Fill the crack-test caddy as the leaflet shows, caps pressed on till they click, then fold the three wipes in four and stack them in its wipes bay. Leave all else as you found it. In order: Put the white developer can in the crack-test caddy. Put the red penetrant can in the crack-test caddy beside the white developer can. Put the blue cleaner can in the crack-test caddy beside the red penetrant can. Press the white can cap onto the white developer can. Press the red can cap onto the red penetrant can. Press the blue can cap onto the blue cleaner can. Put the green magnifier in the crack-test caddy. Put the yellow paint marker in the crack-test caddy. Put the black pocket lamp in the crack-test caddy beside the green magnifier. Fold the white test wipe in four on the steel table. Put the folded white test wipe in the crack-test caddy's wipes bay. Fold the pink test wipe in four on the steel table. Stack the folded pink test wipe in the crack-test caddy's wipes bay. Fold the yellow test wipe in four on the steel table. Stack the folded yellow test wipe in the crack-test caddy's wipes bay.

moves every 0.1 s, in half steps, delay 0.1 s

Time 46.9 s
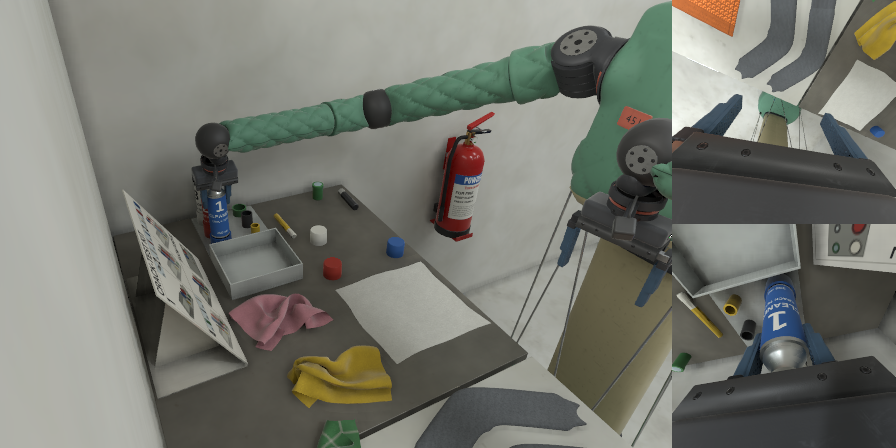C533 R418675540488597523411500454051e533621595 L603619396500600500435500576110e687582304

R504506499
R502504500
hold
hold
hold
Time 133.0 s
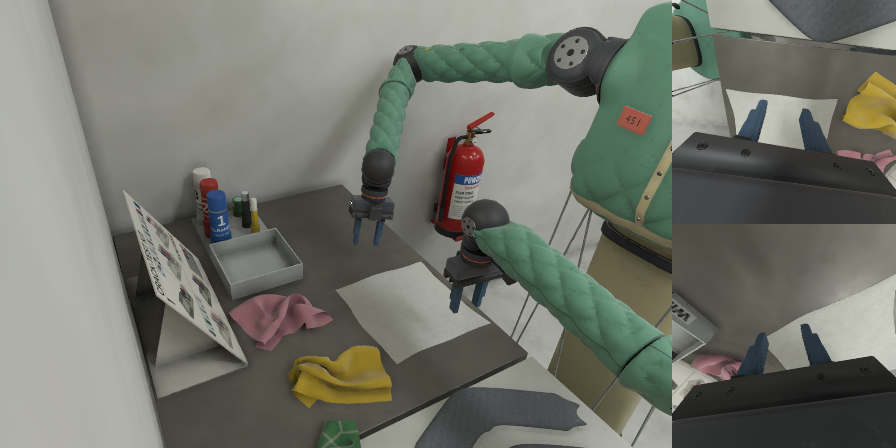C533 R525690516493599485597510521046e561603641 L571681447501600500409501458046e637634342

R540510476517470495500 L490552522500492502500
R538516478517468495500 L493550516
R533522483517472495500 L494550513
R524532487511482496500 L496550511
R518544490 L496552511
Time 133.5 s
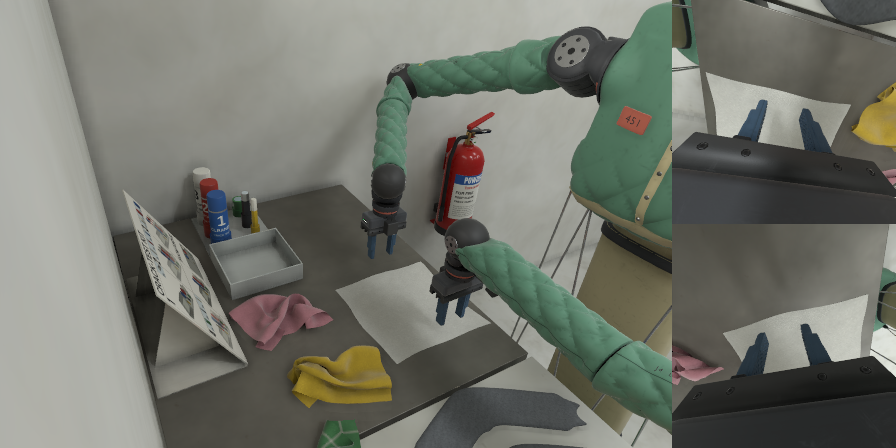C533 R534695511500600499589501546046e557615632 L567696452501600500412501453046e636641347

R511552494500498500500 L496552509
R504552499 L498550509
R504542499 L499540506
R504528499 L501528504
R502512500 L502512502
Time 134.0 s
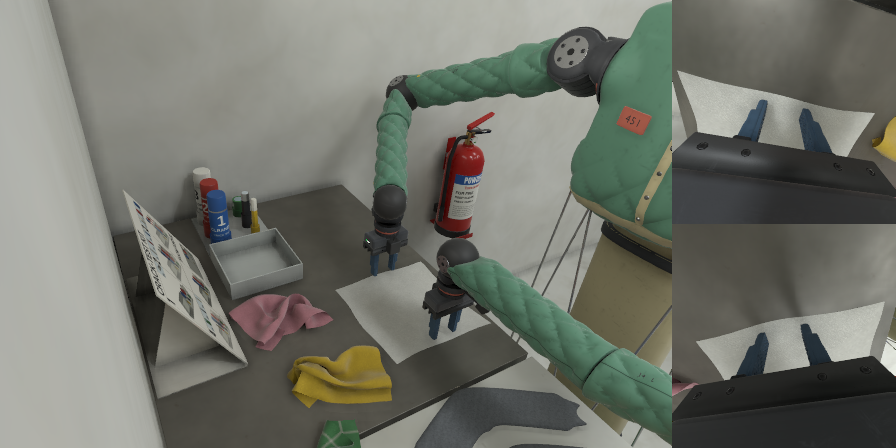C533 R535708510501600500588500548046e557621630 L566709454501600500412500453046e637646351

R502502500
hold
L502498500
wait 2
L502498498
L503498495
hold
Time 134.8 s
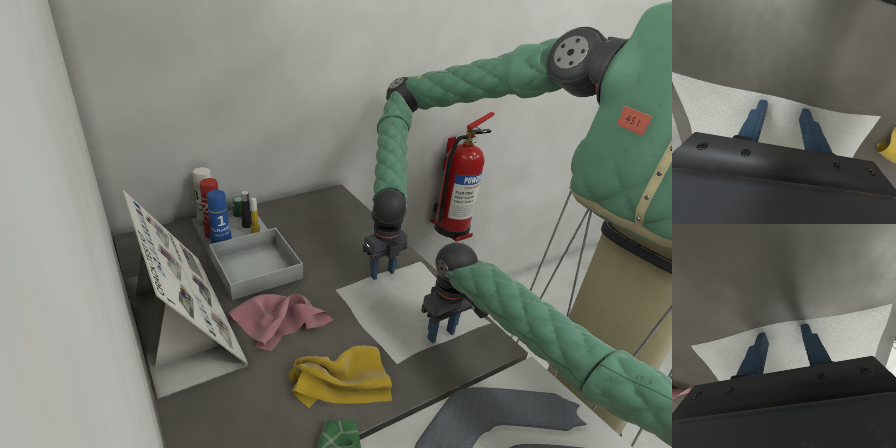C533 R535710510500600500588500548046e558621630 L566710454500600500412500453046e637646351

hold
hold
R502500500 L502500502
R502504500 L502504502
R502506500 L502506502
R502506500 L502506500
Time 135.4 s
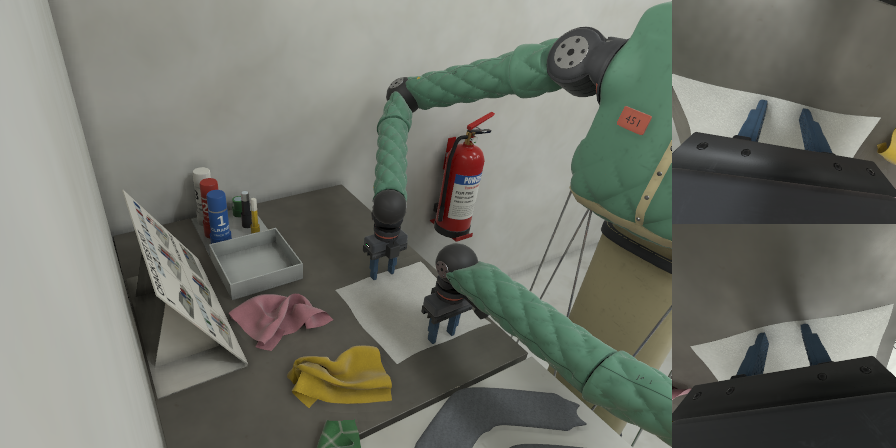C533 R535710510500600500588500548046e558622629 L566711454500600500412500453046e637646351

R502504500 L504504499
R500504500
R500504500
hold
R502504500
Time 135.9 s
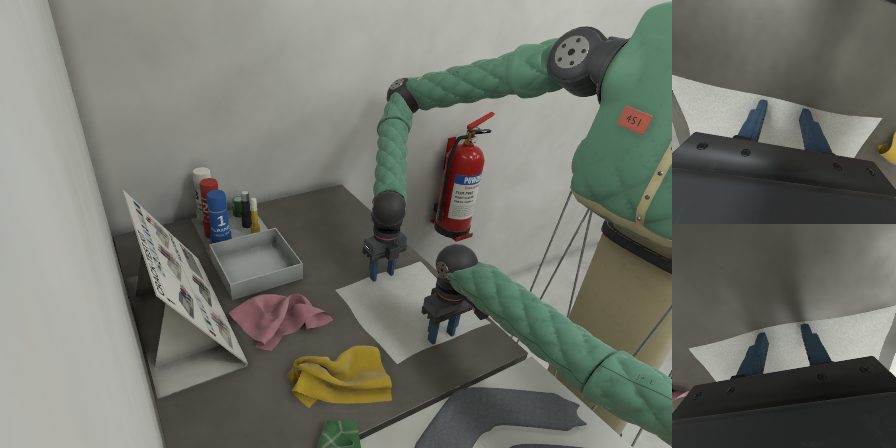C533 R535711510500600500588500548046e558622629 L566711454500600500412500453046e637646351

hold
R502504500500500500490 L504504499500500500490
R502504500500500500490 L504504499500500500490
R502504500500500500490 L504504499500500500490
R502504500500500500497 L502504500500498500504
R502504500500500500504
L504504499500500500500
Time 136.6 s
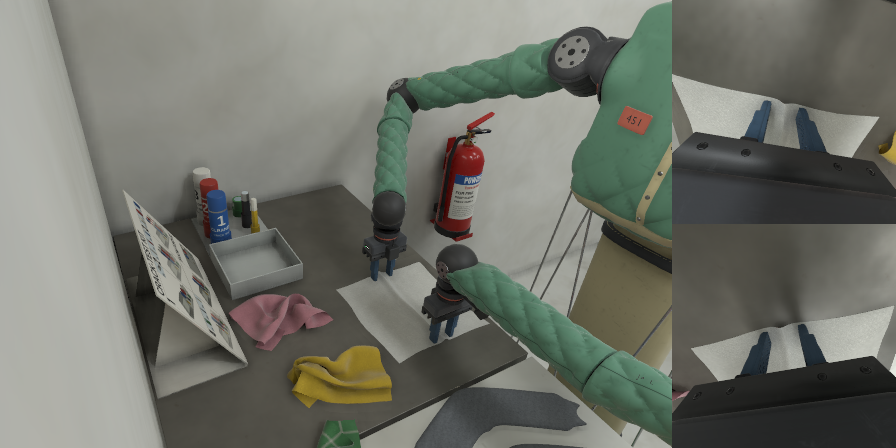C533 R535711510500600499588500548040e558622629 L566711455500600500412500452039e637647351

R504504499500500500490 L504504499500500500490
R504504499500500500490 L504504499500500500490
R504504501500500500490 L504504499500500500490
hold
R502504500500500500504 L502504498500500500504
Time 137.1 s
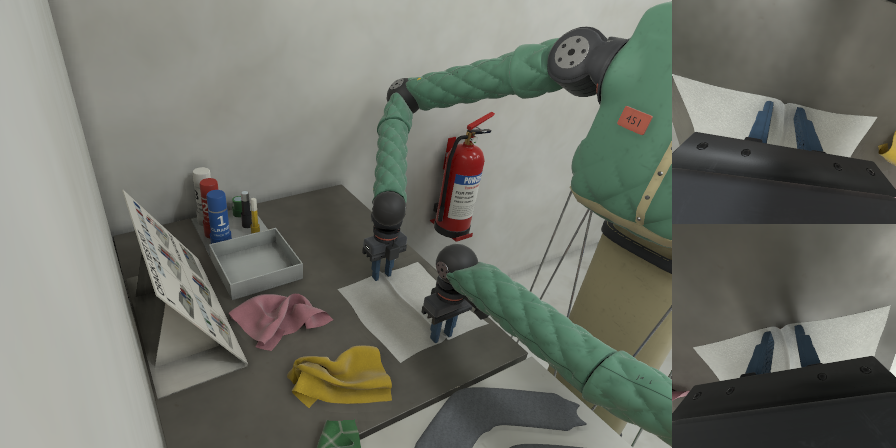C533 R535711510500600499588500548030e558622629 L566711455500600500412500452030e637647351

hold
hold
hold
R504504501500500500490 L504504499500500500490
R504504501500500500490 L504504499500500500490
R502504502502500500490 L504504497500500500490
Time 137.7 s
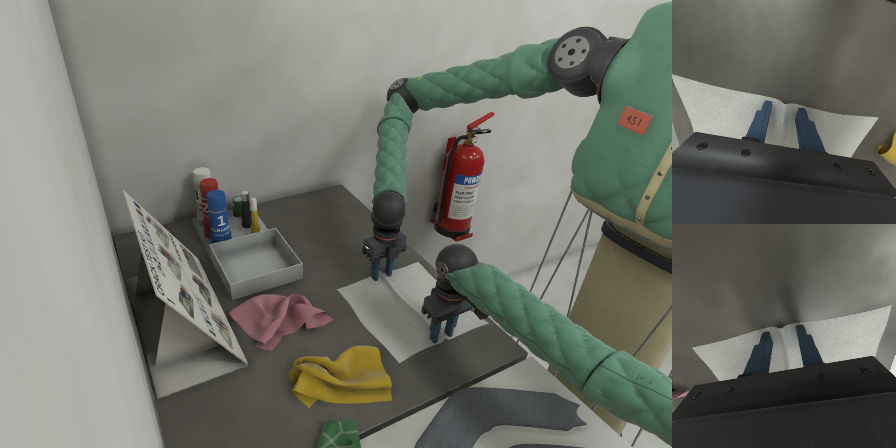C533 R535711510500600499588500548024e558622629 L566711455500600500412500452028e637647351

R502504500502500500504
L502504500500500500504
hold
R504504499500500500491 L504504499500500500491
L504504497500500500490
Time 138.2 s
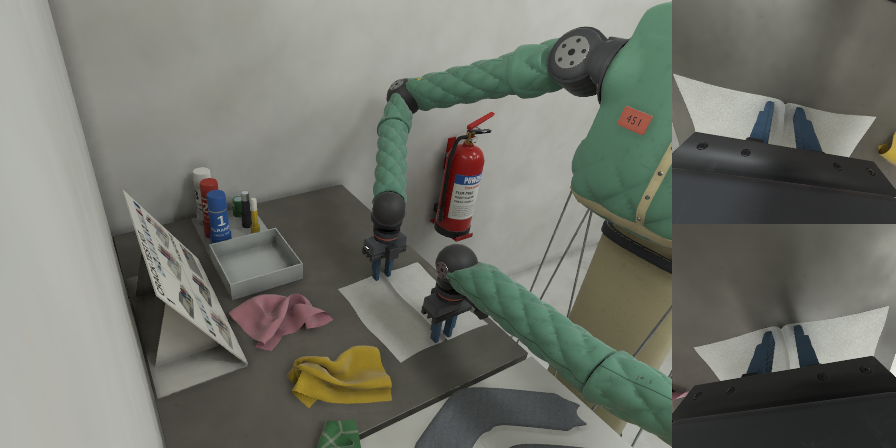C533 R535711510500600500588500548027e558622629 L566711455500600500412500452029e637647351

L504504497500500500490
R502504502500500500503 L504504499500500500505
L504504499500500500504
hold
hold
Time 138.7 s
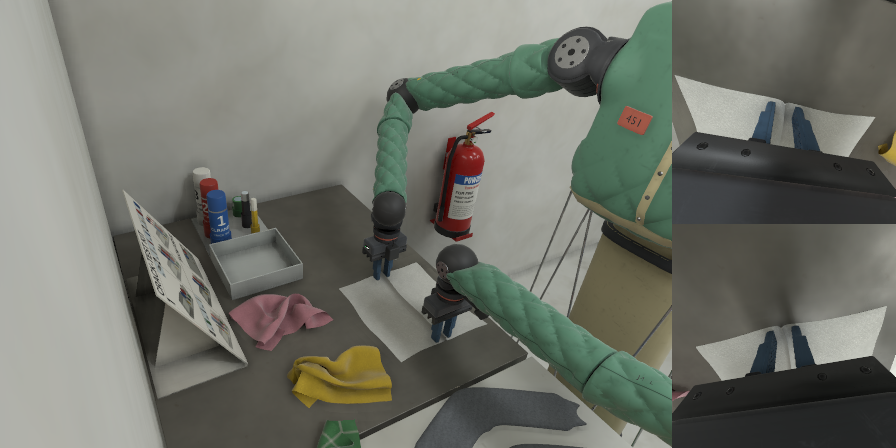C533 R535711510500600500588500548022e558622629 L566711455500600500412500452023e637647351

hold
R502504500500500500492 L502504498500500500490
L502504498500500500490
L504504499500500500504
hold
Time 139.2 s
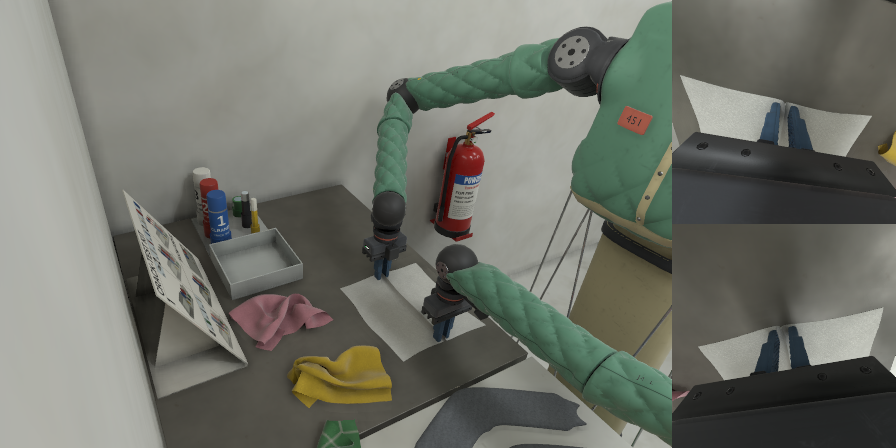C533 R535711510500600500588500548015e558622629 L566711455500600500412500452013e637647351

hold
R504504501
hold
R504504501500500500503
R504504499500500500496 L502504498500500500492
hold
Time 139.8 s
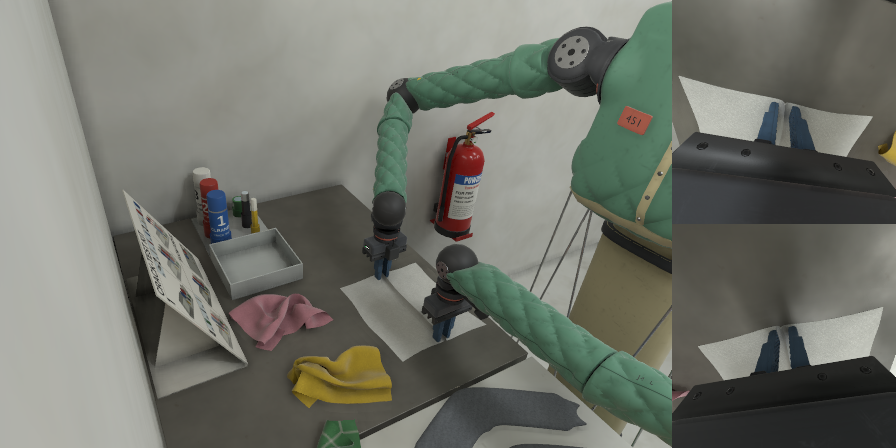C533 R535711510500600500588500548011e558622629 L566711455500600500412500452017e637647351

L504504499
hold
R502504502500500500495 L504504499500500500497
hold
R502504502500500500495
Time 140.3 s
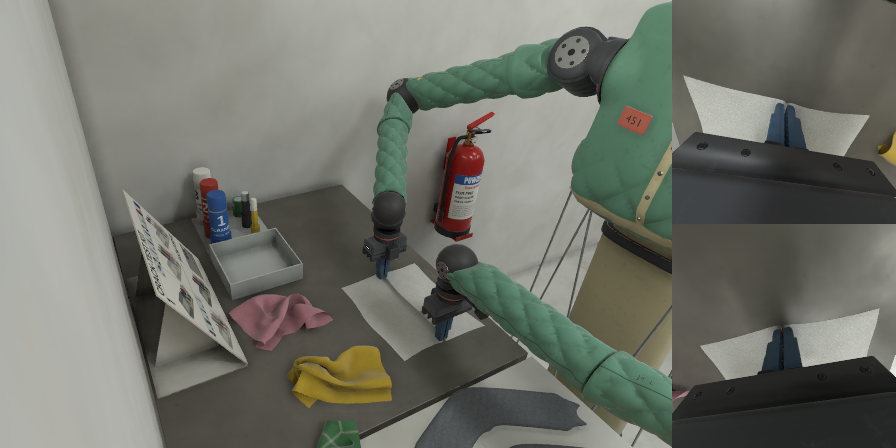C533 R535711510500600499588500548003e558622629 L566711455500600500412500452002e637647351

hold
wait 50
R500490498 L499490496
R497476496 L497474495
R493454493 L493452493
R488438492 L490438492
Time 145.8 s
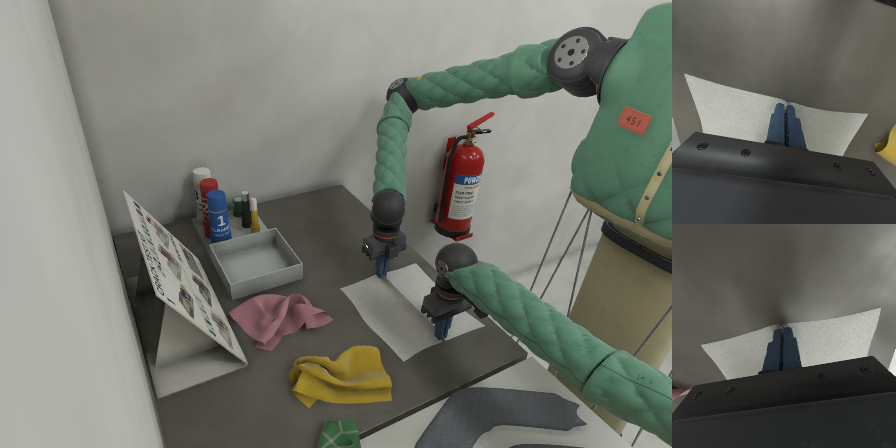C533 R534708509500600500588500548002e557621629 L565708454500600500412500452002e636644350

R484432489 L485434487
R479434486 L478436484
R474438483 L474438483
R472442481 L472440481
R467442478 L467442480
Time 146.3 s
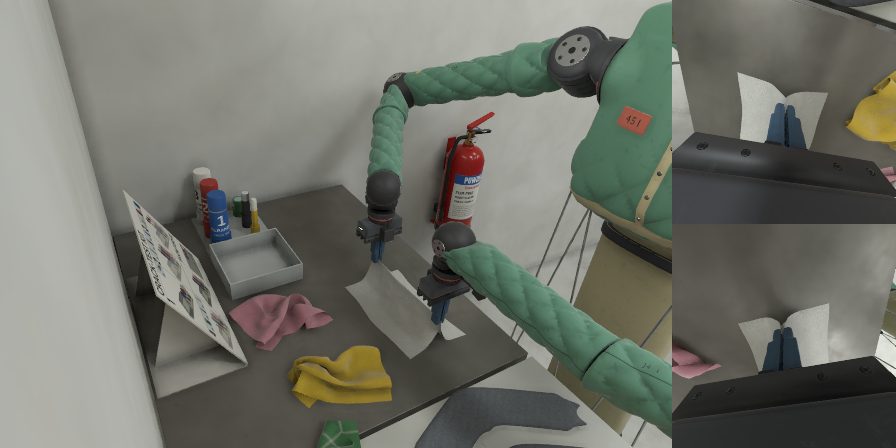C533 R528692506500600499588500548002e553617628 L559692450500600500412500452002e632636347

R465442476 L465444478
R465444478 L467446476
R467448480 L467446478
R474454481 L474454483
R481466487 L483468487
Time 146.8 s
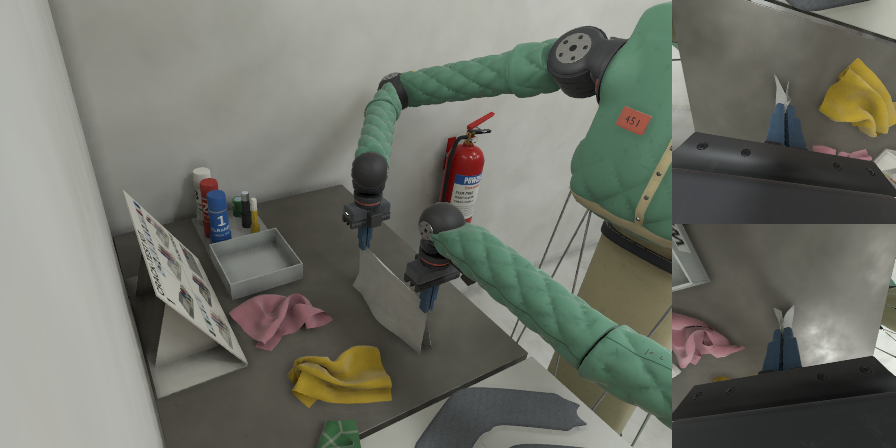C533 R518678500500600499588500548002e549616622 L550678445500600500412500452002e628628345

R493480493 L492482491
R500492498 L500492498
hold
hold
hold
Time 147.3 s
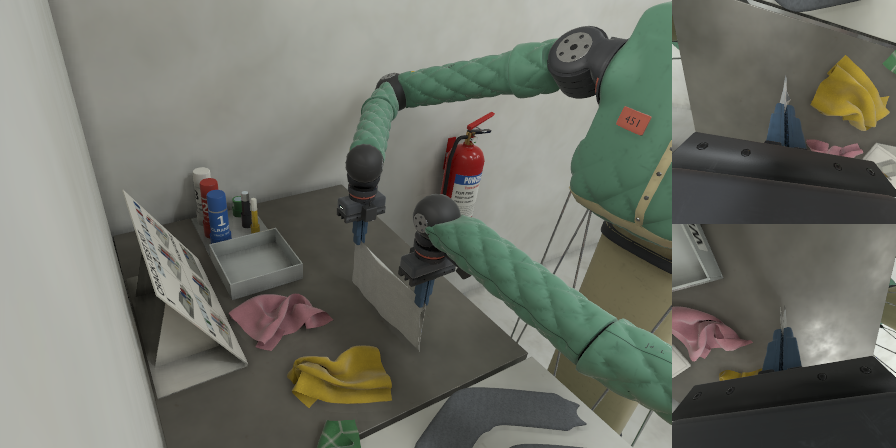C533 R517675499500600499588500548002e548616622 L548675444500600500412500452002e627627345

hold
R502498500
R502498500
R502498500
hold
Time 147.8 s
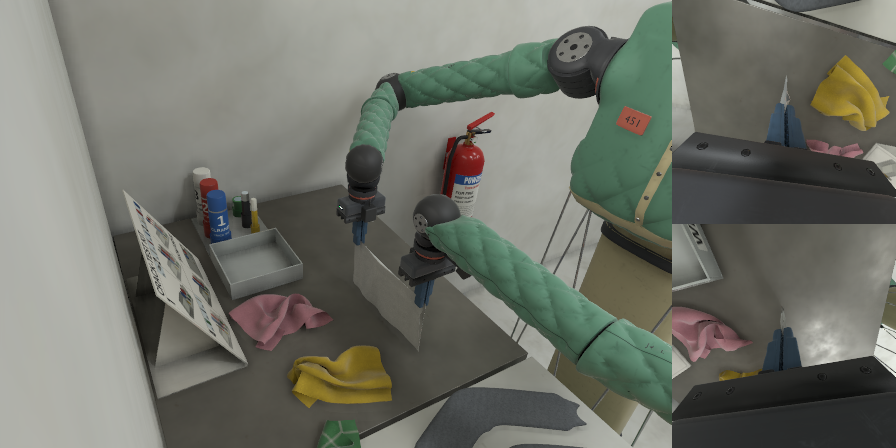C533 R516676499500600499588500548002e548616622 L548675444500600500412500452002e627627345

hold
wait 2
R506506501 L506506501
R513516504 L513516504
R522524510500500502500 L522526510498500502500
R527528513499500504500 L527528513497500505500
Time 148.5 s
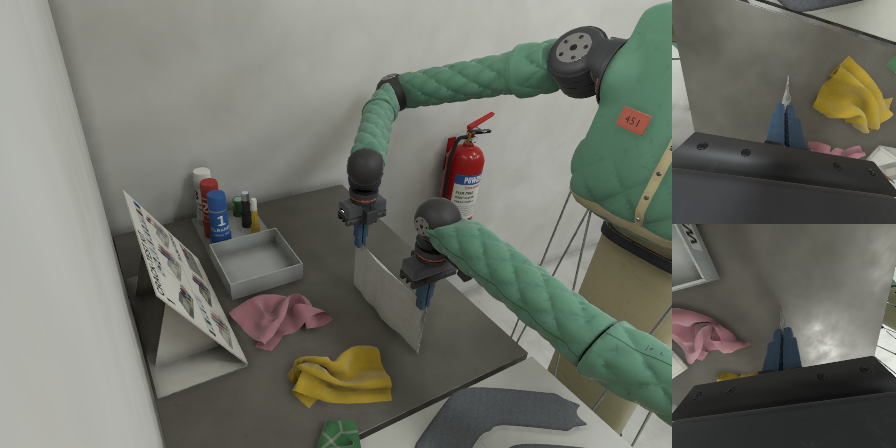C533 R518679500500600500588500548002e549617623 L550679445500600500412500452002e628629345

R532530516496500509500 L532530516496500509500
R534528518493500514500 L534528516494500511500
R534524516493500514500 L534526516493500514500
R534524516493500514500 L534526516491500514500
R534526516493500514500 L534528516491500514500
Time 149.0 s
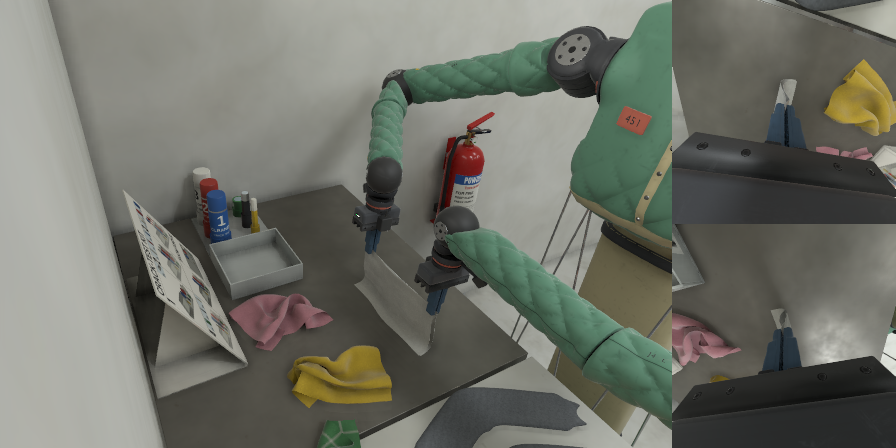C533 R526687504490599494587512548002e555615630 L558687449489599494413488452002e631633346

R532528516491500514500 L532528516493500514500
R532528516491500516500 L532528516493500516500
R534528516493500516500 L533528514493500516500
R534526516493500516500 L534528516493500514500
R532528516493500514500 L531528514493500514500
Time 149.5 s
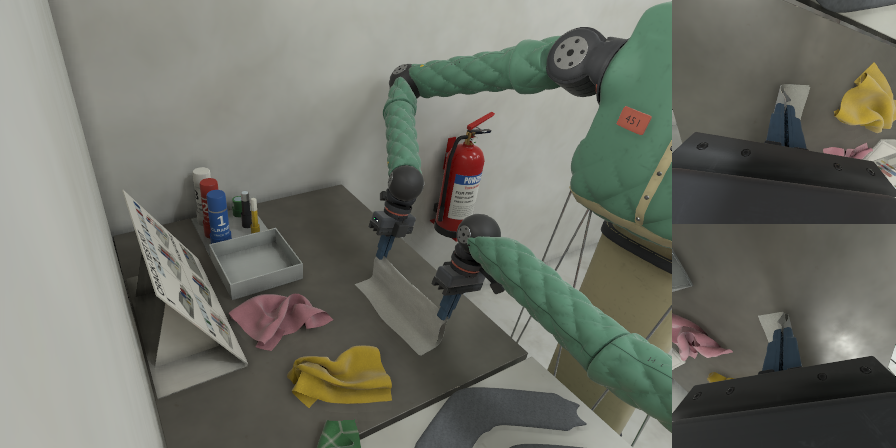C533 R534695509476596487585527546002e561612637 L566695453477596487415473454002e634638347

R532528516491500514500 L532528516491500514500
R532528516491500514500 L532528516491500514500
R532528516493500516500 L532528516493500516500
R531526514493500514500 L531526514493500516500
R531528514493500514500 L533528514493500514500e491506514
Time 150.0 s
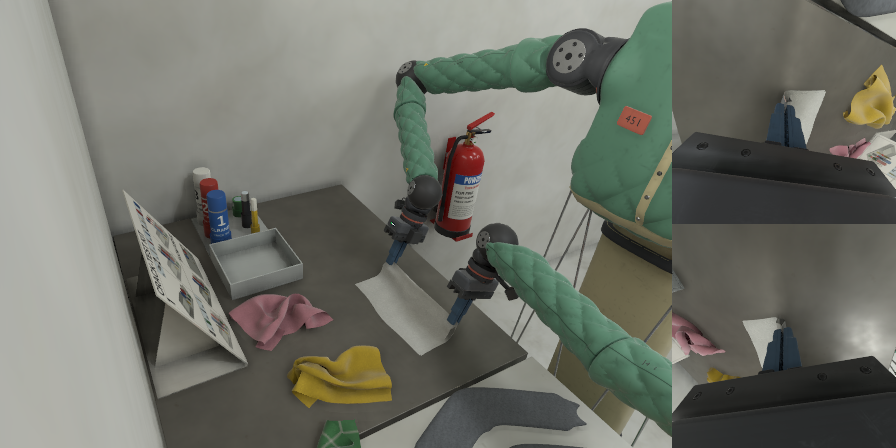C533 R542703513465591480580541544002e567611642 L573703458464591480420459456002e636644350

R529528515493500514500 L530528517493500514500e472486514
R525522513494500511500 L523522512494500511500e470480512
R520514510496500509500 L518516509495500507500e475484509
R511506504 L513506504497500505500e485492505
R506500501498500502500
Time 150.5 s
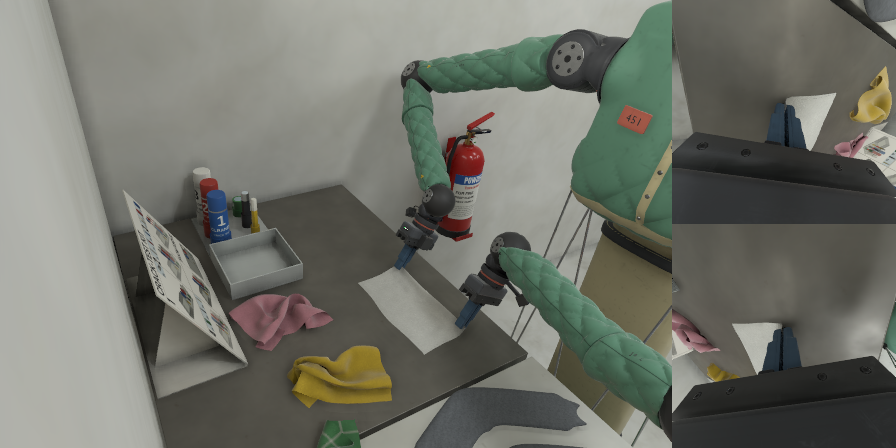C533 R547709516457587476576550542002e570612645 L579708461456587476424450459002e630641353

L502498498500500500500
hold
hold
R502498500500500500516 L504496499500500500516
hold
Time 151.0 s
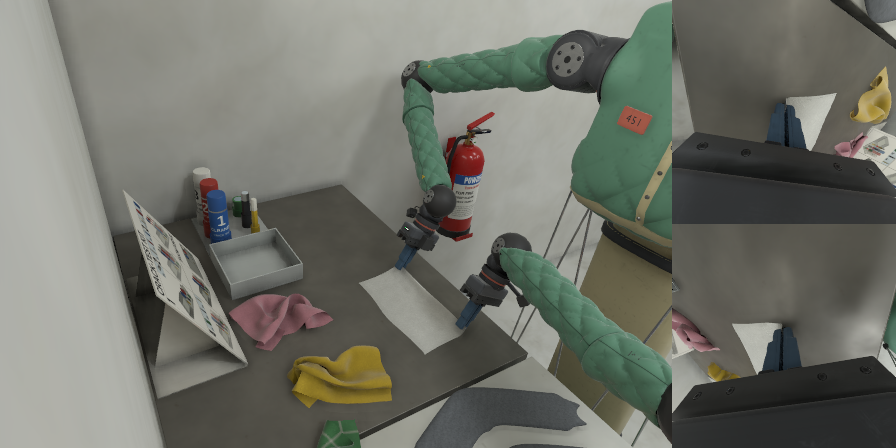C533 R547709516457587475576550541011e570612645 L579708461456587476424450459002e630641353

hold
L502498500
hold
hold
R507492503 L506494501e488490502
R509488504 L511490504e480480502
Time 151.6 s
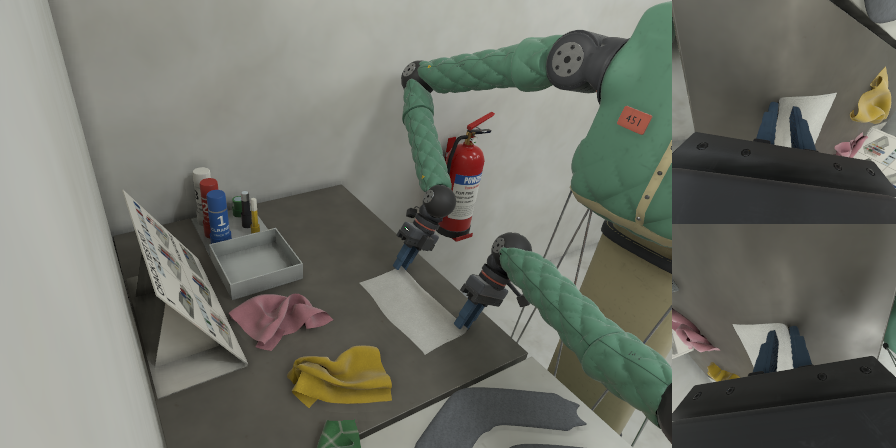C533 R547708516457587475576550541018e570612645 L579708461456587476424450459018e629641353

R516484507 L514484507e474474505
R518478509 L518478511e473472505
R518468509 L518468509e462458505
R513458506 L515458505e454444505
R509446502 L509446504e453434501
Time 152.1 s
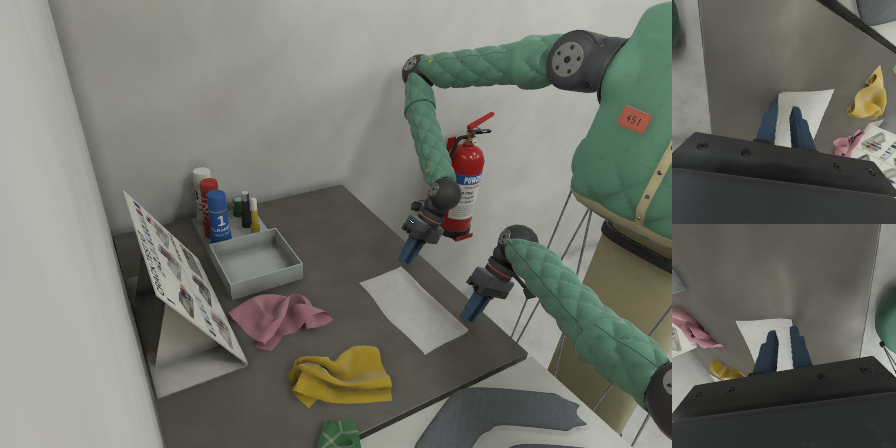C533 R551702518457587475576550541018e571606647 L582702463456586476424450459018e621631354

R506442501 L506442501e452424503
R504448501 L504448501e462438501
R504462501 L504462501e480466500
R504478499 L504480499
hold
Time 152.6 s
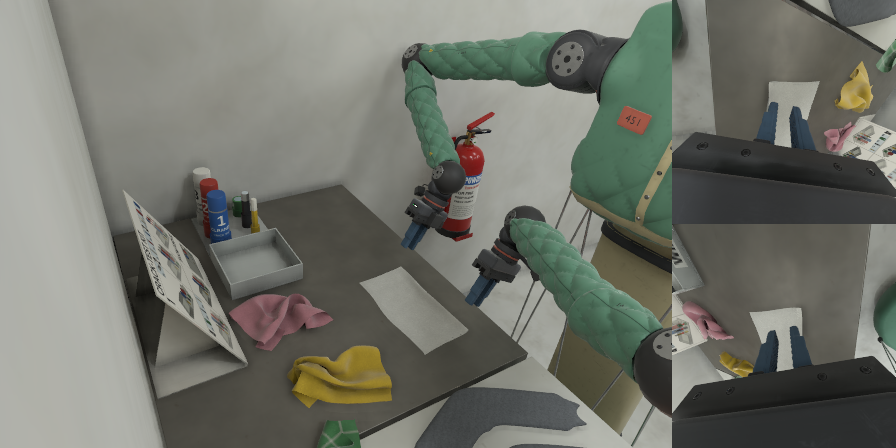C533 R551691519457587475576550541018e570599649 L583691463456587476424450459018e614619354

hold
hold
R498498492504494499503 L501498504500506498500
R495496485505486497505 L499498506497514495505
R491494475507478495500 L496498511496522491500
R488496470511470492509 L493498514495528487508
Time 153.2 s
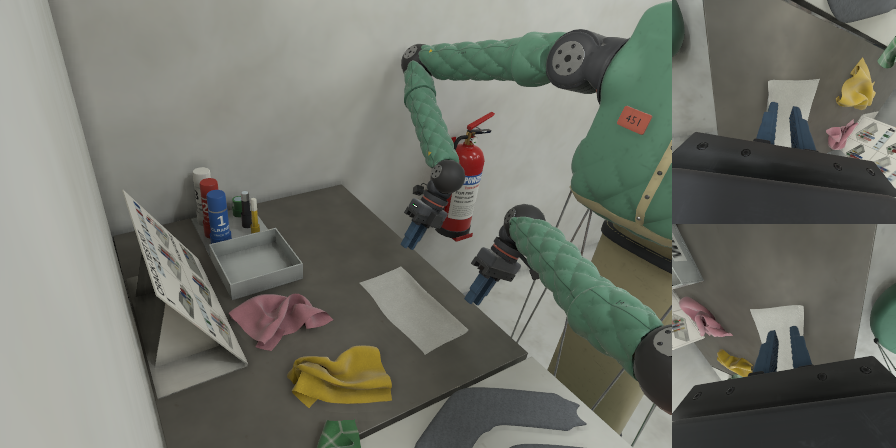C533 R550691516460588475574547548018e569600648 L582691464457588477420452465023e612616354

R488496468512466489500 L493496516495532485500
R488496468512466489503 L493496516495534487504
R488494468513468491500 L495498515495532487500
R488494468513468491504 L494498513493532487504
R488494468510466490500e471520467 L494498513493532485500
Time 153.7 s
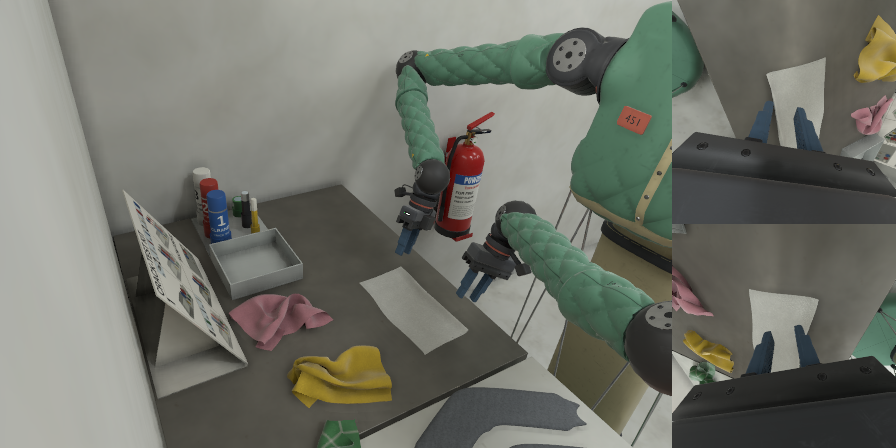C533 R546690508475594475559535572034e563606642 L580691468463592485408462492034e607607356

R488494468510466490503 L495498515495532485503
R488494468512466489500 L495498515495532485500
R488494470512466489504 L494498513495530487504
R488492468512466489500 L495498515495532487500
R488494470511468492504 L495498515495532487503e477464519
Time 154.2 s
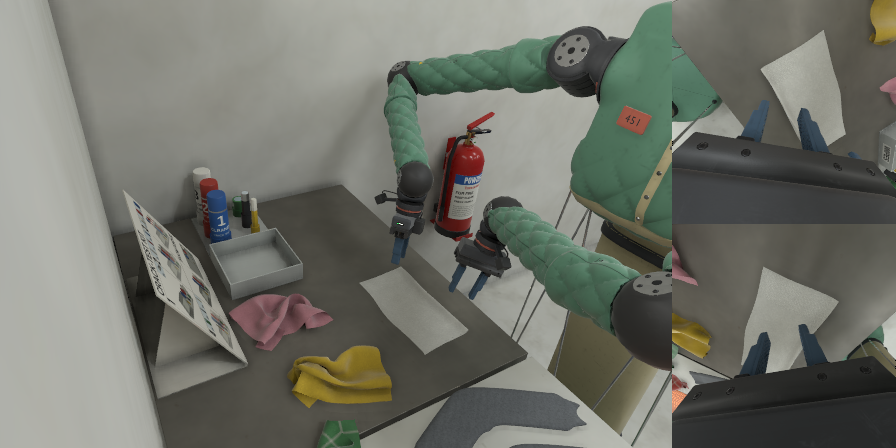C533 R542690500492598480536522591041e556612632 L578691472472595489406474521041e601599360

R486494470511468492500 L494498513495532485500
R486494470513468491503 L494498511493532485503
R488494470512466489500 L496500513495532487500
R488494472512466489503 L496500511495530487504
R490496471513466491500 L496500511495532485500
